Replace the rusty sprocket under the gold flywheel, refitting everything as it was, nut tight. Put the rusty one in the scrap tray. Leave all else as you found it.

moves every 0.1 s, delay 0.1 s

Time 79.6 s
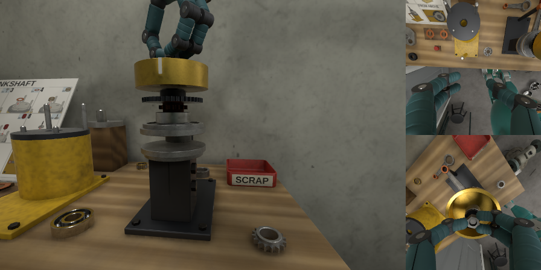C508 R495482317500600499586500450011t500483629i512513631m488511631e567430301 L436465302500600500599500489045t500532645i512469646m488469646e386428251 E495508

R499500500501441500500
R499500500501441500500e499508504
R499500500500441499500
R499500500500442499500
R499500500500441500500
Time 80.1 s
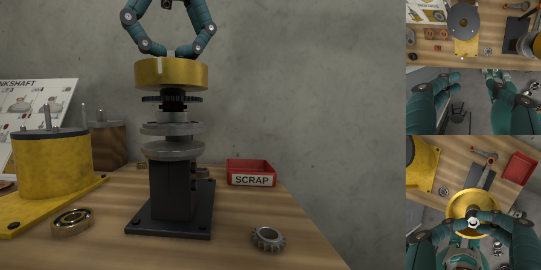C508 R495481317501600500585500553011t500484629i512513631m488511631e567435304 L436465302500600500599500489045t500532645i512469646m488469646e386428251 E495508

R499500500500441500500
R499500500500441500500e499510504
R499499499500441500500
R499499499500442500500t500505498i500492496
R499498499501441499500e499497499
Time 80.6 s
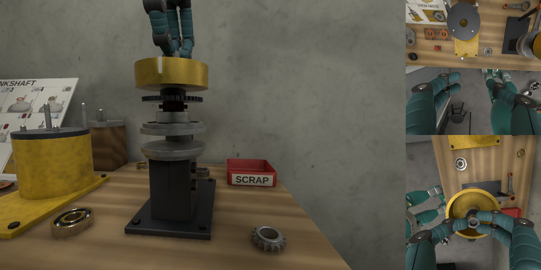C508 R495481318500600500504500600011t500484629i512512631m488511631e567440306 L436465302500600500599500489045t500532645i512469646m488469646e386428251 E495508

R499497499501441499500
R499494499500441499500e497500500
R500495499499445499500e497503501
R500492500500466500500e498500500
R500491500500487500500
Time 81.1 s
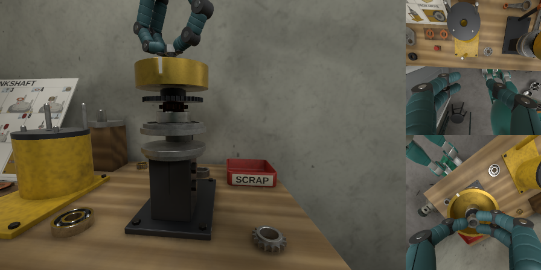C508 R495479317500600500411500546011t500483630i512512631m488511631e566440306 L436465302500600500599500489045t500532645i512469646m488469646e386428251 E495508

R500492500
R500494500
hold
hold
hold
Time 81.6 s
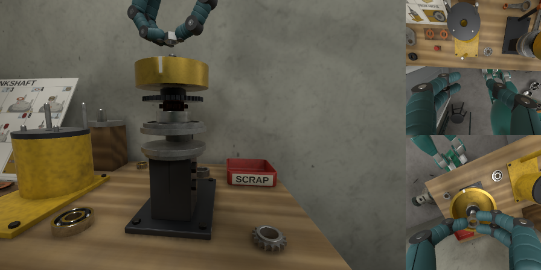C508 R495476317500600500409500542011t500483630i512512631m488511631e565439306 L436465302500600500599500489045t500532645i512469646m488469646e386428251 E495508

R506500496500499500500 L506501501
R513500491500497500500 L513501503
R525501483500494500500 L526502506
R536503474500491500500 L538503509
R545511468500488500500 L549504512e530485527
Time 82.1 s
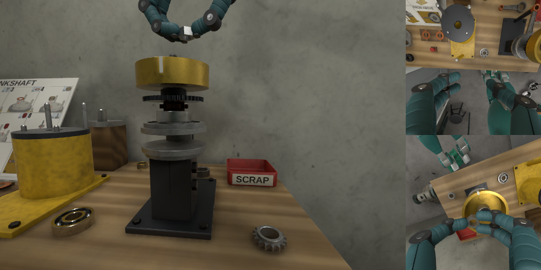C508 R505476310500600500406500534011t500483630i512512631m488511631e576440305 L446466305500600500599500489045t500532645i512469646m488469646e391426258 E495508

R550521464499487500500 L557505514e537484530
R547536466499488500500 L560506514501501500500e542487531
R540548472499490500500 L559507514e544491529
R530558479499492499500e535528493 L556506513
R521563485499494500500e525530495 L551506512e524496512
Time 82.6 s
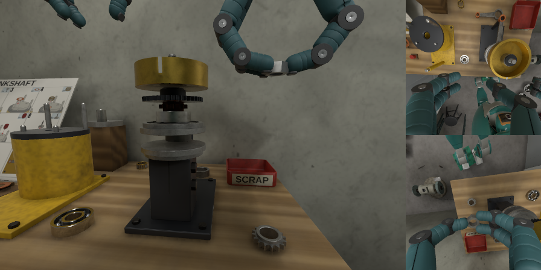C508 R527497295500600501401500515011t500483630i512512631m488511631e600451301 L476469312500600500599500488045t500532645i512469646m488469646e413419273 E495508

R515567488499495500500e519535497 L546507511e539499520
R512567490499496500500e514537497 L539508510e536502517
R510565492e511537498 L529507507
R508559494500498500500e509535497 L517503504
R504547496 L507501501
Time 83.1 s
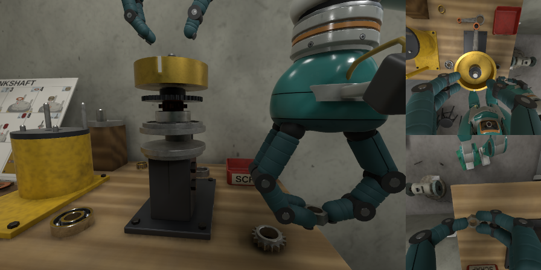C508 R534532290500600499400500509011t500483630i512512631m488511631e607471299 L495472317500600500599500488045t500532645i512469646m488469646e429419281 E495508

R501533499
R500521500
R501511500
R500504500 L500500500
hold
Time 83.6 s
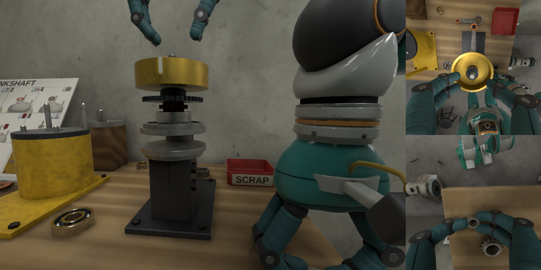C508 R534542289500600500400500508011t500483629i512512631m488511631e607477299 L495472317500600500599500488045t500532645i512469646m488469646e430419281 E495508

hold
Rt500504499i500495497m500496498 L500505500
Rt500501499i500498499m500499499 L499510500
Rt500499500i500501500m500501500 L499515501
R500500500t500498500i500502500m500502500 L499518501
R500496500t500497500i500504500m500504500 L499519500
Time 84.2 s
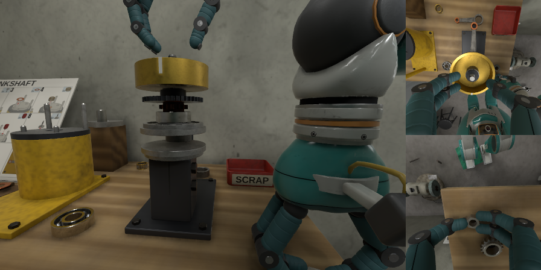C508 R534543289500600500400500508013t500482629i512512631m488511630e607478299 L495477317500600500599500488045t500532645i512469646m488469646e429422282 E495508

R500489500t500496500i500505500m500505500 L499516500
R500479500t500488501i500514500m500514500 L499513500
R501473500t500487501i500515500m500516500 L500510500
R500476500t500491501 L500506500
R500484500
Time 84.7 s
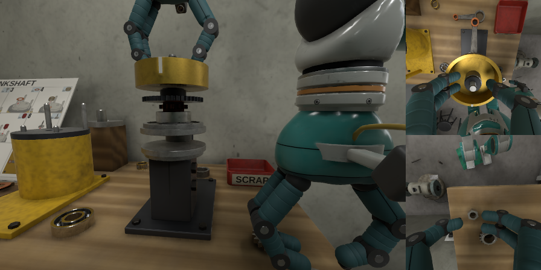C508 R534533289500600500400500508039t500470630i512526631m488525631e608471299 L495484317500600500599500488045t500532645i512469646m488469646e428424284 E495508

R500492500 L500501500
Rt500500499
hold
R500500500
Lt500497500i500504500m500504500
Lt500496500
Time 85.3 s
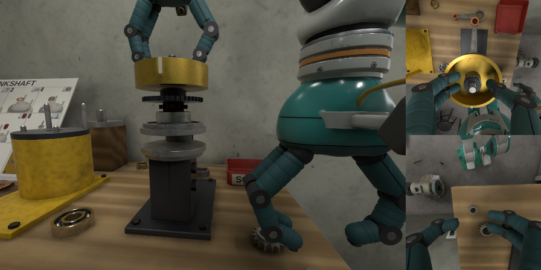C508 R534530289500600500400500508045t500468629i512530631m488530630e608470299 L495485317500600500599500488045t500532645i512469646m488469646e428424284 E495508

L499500500t500496500i500504500m500504500
Lt500496500i500504500m500504500
Lt500496500i500504500m500504500
Lt500496500i500504500m500504500
Lt500496500i500504500m500504500
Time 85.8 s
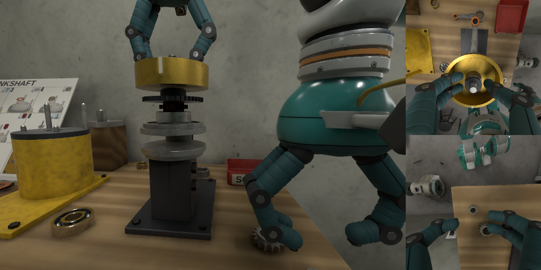C508 R534530289500600500400500508045t500468629i512530631m488530630e608470299 L495485317500600500599500488033t500526645i512475646m488475646e427424284 E495508

Lt500496500i500504500m500504500
Lt500501500i500504500m500504500
Li500504500m500504500
Li500504500m500504500
Lt500499500i500500501m500499500
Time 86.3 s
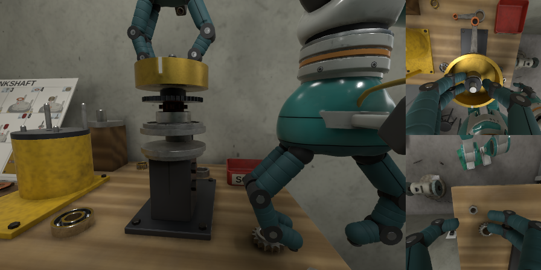C508 R534530289500600500400500508045t500468629i512530631m488530630e608470299 L494485317500600500599500488028t500525645i512480646m488480646e427424284 E495508

Lt500484495i500510496m500510496
Lt500470487i500521491m500521491
Lt500462479i500530485m500530486
L500496500
L500492500i500530486m500530486
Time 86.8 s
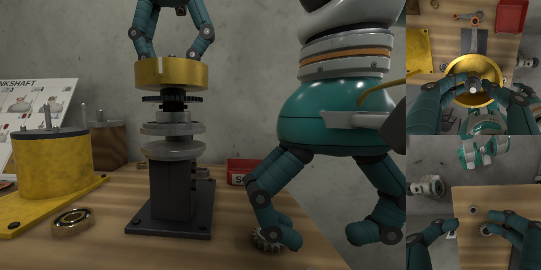C508 R534530289500600500400500508045t500468629i512530631m488530630e608470299 L495485317500600500599500488022t500521644i512482646m488482646e427424284 E495508

L500482500
L500474499
L500470499e504487492
R500499500 L499467499e504487492
R500493500 L493470498e498490492
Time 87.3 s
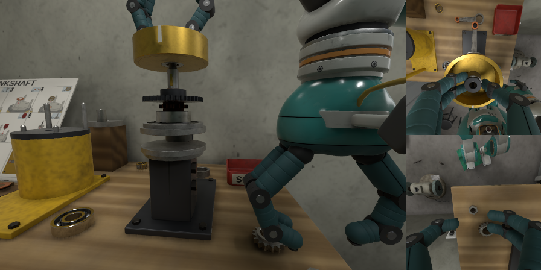C508 R534530289500600500400500508045t500468629i512530631m488530630e608470299 L494474317500600500599500488021t500521644i512482646m488482646e428421282 E495508

R500485500 L484477496e489493491
R498472501 L470486493e476497488
R496458503500502500500e496473500 L459493489e465500484
R492445506500503500500e492466501 L452497487e458503481
R488436508500504500500e487464502 L449498487e457505478
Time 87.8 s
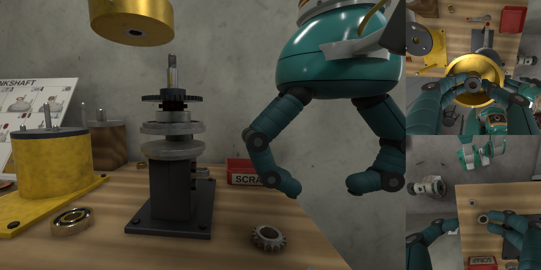C508 R533512291500600500401500511045t500468629i512530631m488530630e606459299 L478467312500600500599500488021t500521644i512482646m488482646e414419274 E495508

R487433509500505500500e482465503 L448498487e458508476
R485435510500506499500e479467503 L448499487e461510475
R479439515500508499500e472468505 L453497488e466510475
R471445520500511500500e464472506 L459497490e473509478
R461461528500515500500e456478509 L472498493e482506484
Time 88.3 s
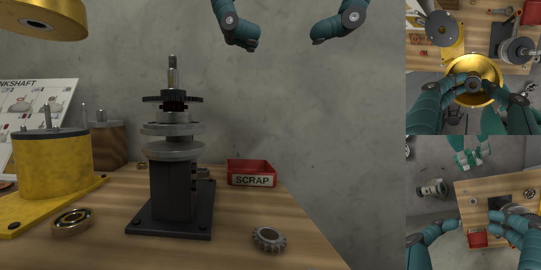C508 R522478298500600500403500524045t500468629i512530631m488530630e593441301 L452467306501600500599499488021t500521644i512482646m488482646e394424260 E495508

R453477534500519500500 L483498495
R450490536501520500500 L493498498
R453500535501518500500
R464512527501514500500 L501497500
R476523518501510501500
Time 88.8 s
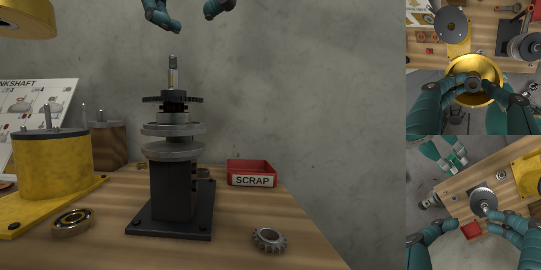C508 R498474315501600499415501553045t500468629i512530631m488530630e568438305 L447467305500600500599500488021t500521644i512482646m488482646e391425258 E495508

R488534509
R496539503e503517506
R500537500501500500500e506516505
R501530500e505514504
R500520500e503511503
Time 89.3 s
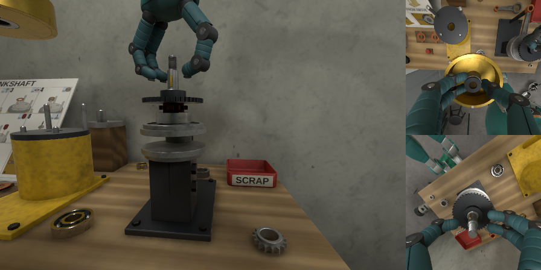C508 R495490317500600500418500557045t500468629i512530631m488530630e567445307 L447467305500600500599500488021t500521644i512482646m488482646e391425258 E495508

R501511500e503504501
R500504499e501500500
Re500500500
hold
hold
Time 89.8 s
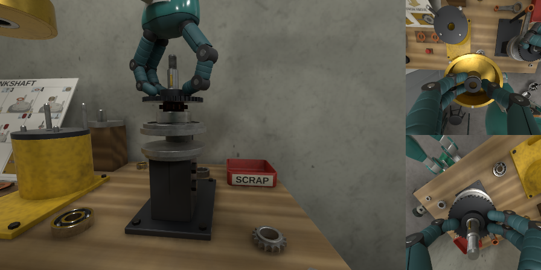C508 R495495317500600500418500557045t500468629i512530631m488530630e568447308 L447467305500600500599500488021t500521644i512482646m488482646e391425258 E495508

hold
hold
L501497499
R501500500
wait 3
R501499499t500506500i500495500m500495500
hold
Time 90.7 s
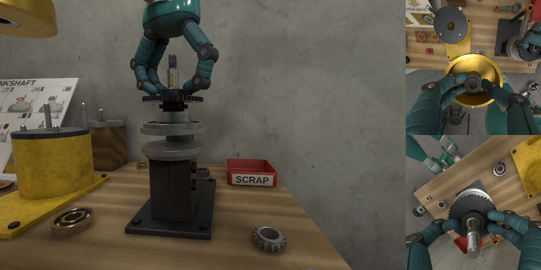C508 R495494317500600500418500557043t500469629i512530631m488529630e568447308 L447467305500600500599500488021t500521644i512482646m488482646e392425258 E495508

Rt500506500i500495500m500495500
Ri500495500m500495500
Rt500502500i500495500m500495500
Rt500497500i500495500m500501500
Rt500500499i500499499m500498499
Rt500506497i500496498m500495498
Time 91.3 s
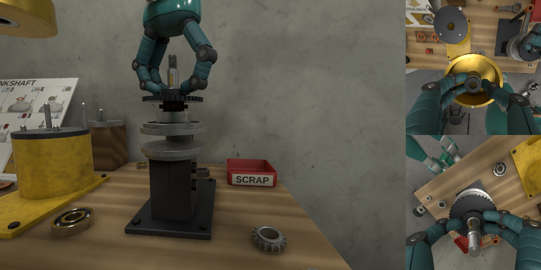C508 R495494317500600500418500557033t500473630i512523631m488524631e568447308 L447467305500600500599500488021t500521644i512482646m488482646e392425258 E495508

Rt500509496i500493496m500492497
Rt500508497i500493497
R500497499t500508497i500492497m500491497
R501490499
R501480499t500509497i500491497
R501471499t500510496i500490496m500490496
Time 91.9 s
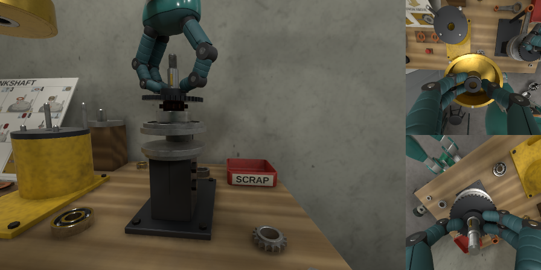C508 R496492317500600500418500557030t500476629i512522631m488523631e568445307 L447467305500600500599500488021t500521644i512482646m488482646e392425258 E495508

R500466499t500511495i500489496m500489495
R500465500t500512493i500489495m500489495
R505467501t500514493i500488495m500487495
R512471503
R526479506e521485492
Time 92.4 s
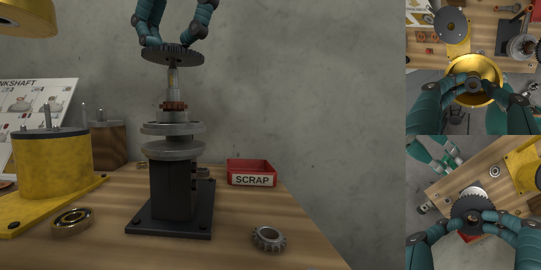C508 R497475317500600500418500557030t500475630i512521631m488522631e567438305 L447467305500600500599500488021t500521644i512482646m488482646e392425258 E495508

R543488510e538487490
R553501512e549499491
R554515513e548510493
R545531511
R531547507
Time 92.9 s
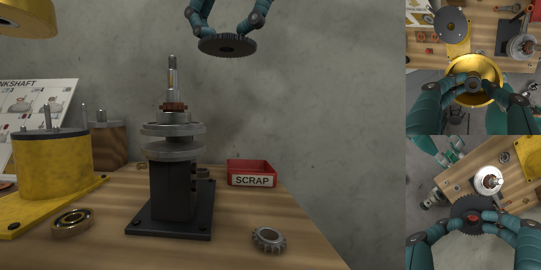C508 R521476323500600500418500557029t500475631i512521631m488521631e590439301 L447467305500600500599500488021t500521644i512482646m488482646e391425258 E495508

R520559505t500515491i500489495m500488494
R513565503
R511567502
R511568502
R510565502
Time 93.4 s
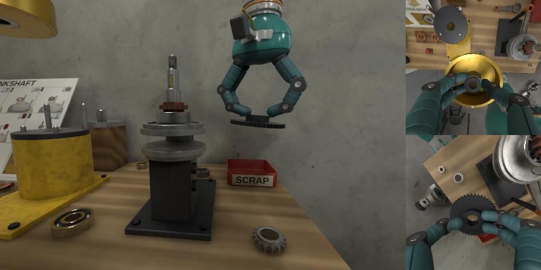C508 R530506326500600500418500557029t500475631i512521631m488522631e599453301 L447467305500600500599500488021t500521644i512482646m488482646e391425258 E495508

R509563501
R506552501500500501500
R503538500
R501525500
R500514499
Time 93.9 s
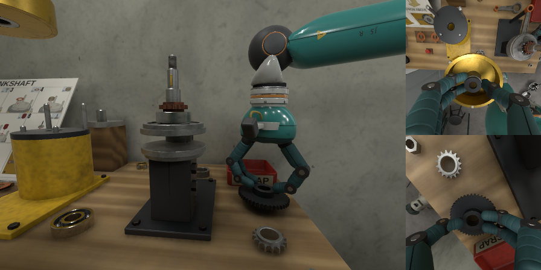C508 R534536326500600500418500557029t500475631i512521631m488522631e603469301 L447467305500600500599500488021t500521644i512482646m488482646e391425258 E495508

R500507500e498500501
hold
R501506499
hold
hold
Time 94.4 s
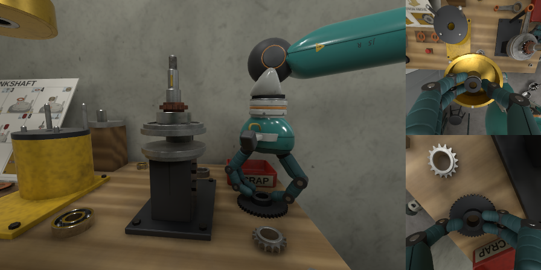C508 R533539327499600501418499557030t500475629i512522631m488522631e603469302 L447467305500600500599500488021t500521644i512482646m488482646e392425258 E495508

Rt500507497i500494498m500493497
Rt500500501i500499500m500499500
Rt500498500i500501500m500501500
Rt500497500i500503500m500503500
R501499499t500495500i500504500m500504500
R501488499t500495501i500506500m500505500
R500472500t500498501
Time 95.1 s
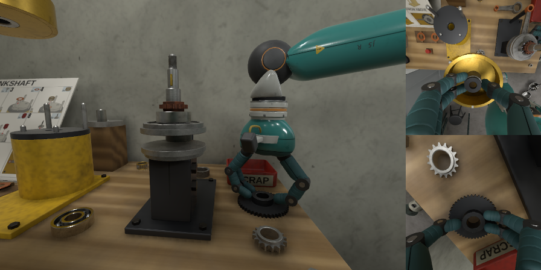C508 R533538326500600500418500557038t500471629i512525631m488526631e603469302 L447467305500600500599500488021t500521644i512482646m488482646e391425258 E495508

R500459500t500500501
R496447498i500501499m500501499
R493439497m500500499
R490435498e488468501
R489435497e486468501
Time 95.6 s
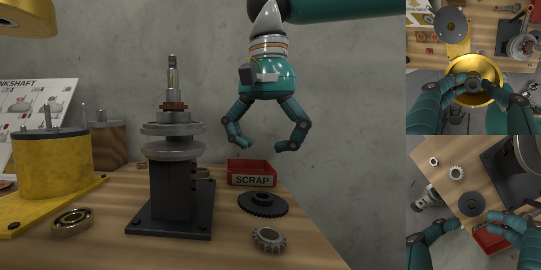C508 R531510326499600500418499557041t500470630i512528630m488528630e601456301 L447467305500600500599500488021t500521644i512482646m488482646e391425258 E495508

R489435497500500499500e483468500
R487436497
R481442495
R473449493
R461465490
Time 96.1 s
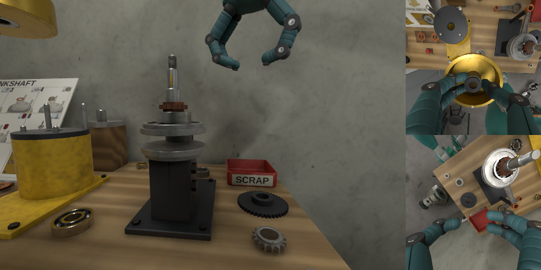C508 R523480324500600500418500557041t500470630i512528630m488528630e592443301 L447467305500600500599500488021t500521644i512482646m488482646e391425258 E495508

R451481488e455483505
R448494487
R454503488
R468516491
R481527495
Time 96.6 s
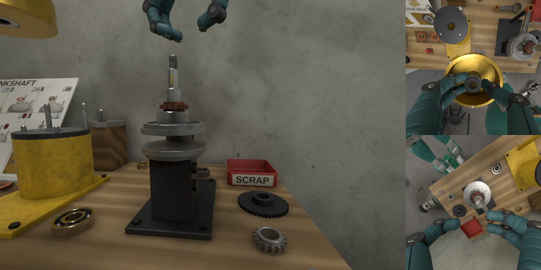C508 R499474318500600500418500557041t500470630i512528630m488528630e570436304 L447467305500600500599500488021t500521644i512482646m488482646e392425258 E495508

R493535498
R499538499
R500537500
R500533500e506514504
R500524499
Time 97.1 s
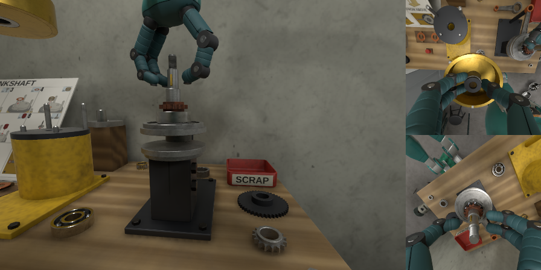C508 R495494317500600500418500557041t500470630i512528630m488528630e568446308 L447467305500600500599500488021t500521644i512482646m488482646e391425258 E495508

R501514499
R501507500
hold
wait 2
Rt500505500i500495500m500495500
hold
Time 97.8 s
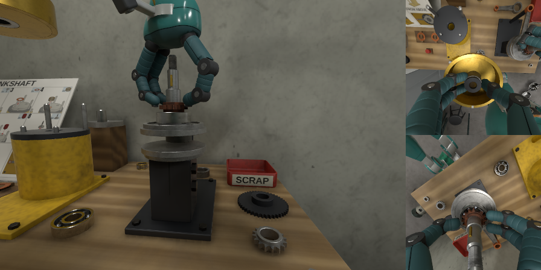C508 R495498317500600500418500557041t500471630i512528630m488528630e569448308 L447467305500600500599500488021t500521644i512482646m488482646e391425258 E495508

hold
R500500499t500503500i500495500m500495500
Ri500495500m500495500
Rt500498499i500500501m500499500
Rt500501498i500498499m500498499
